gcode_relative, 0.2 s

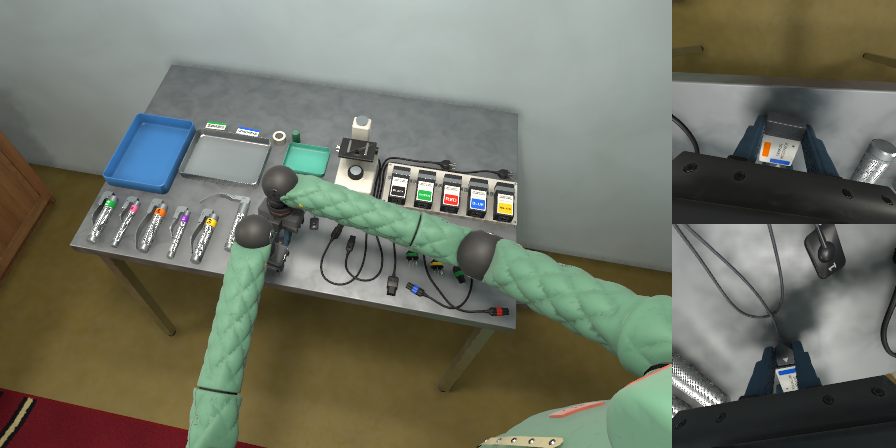R 843 142 20, -11 13 -99, -75 -66 0, 23. L 788 195 17, 12 -13 -99, 75 66 0, 44. Camera 168 310 1174, 48 -24 -85, -44 -90 0

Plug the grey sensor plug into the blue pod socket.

T1 G91 G1 X0.3 Y0.0 Z0.9 A-0.2 B-0.1 C-0.1 S43.7
T2 G91 G1 X0.0 Y0.1 Z0.0 A0.0 B0.0 C0.0 S68.3
